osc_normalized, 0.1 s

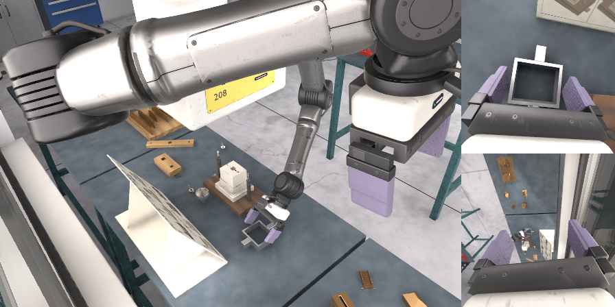R 580 -204 754, 9 10 -99, 9 -99 -9, 94. L 75 56 36, -4 -72 -70, -100 6 0, 94. Base. Camera 717 -515 1016, -64 47 -61, 63 77 -6

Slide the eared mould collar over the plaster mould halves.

[0.000, 0.000, 0.000, 0.000, 0.000, 0.000, -1.00, -0.005, -0.014, -0.018, 0.000, 0.000, 0.000, -1.00, 0.000, 0.000, 0.000]
